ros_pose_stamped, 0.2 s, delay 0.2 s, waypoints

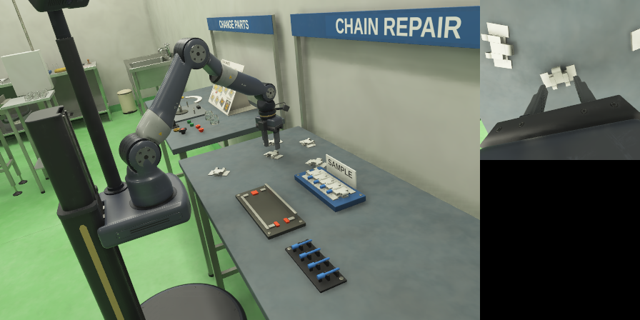R 573 115 53, 1 0 -100, 34 -94 1, 54. Base. Camera 58 -1118 614, 26 87 -41, 92 -35 -15
pose: {position: {x: 0.5730, y: 0.1153, z: 0.0526}, orientation: {x: 0.985, y: 0.172, z: 0.004, w: 0.003}}
gripper: {position: 0.0541}
base: {forward: 0.0000, left: 0.0000, turn_left: 0.000}

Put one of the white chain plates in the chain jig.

pose: {position: {x: 0.5720, y: 0.1172, z: 0.0209}, orientation: {x: 0.985, y: 0.175, z: 0.004, w: 0.003}}
gripper: {position: 0.0141}
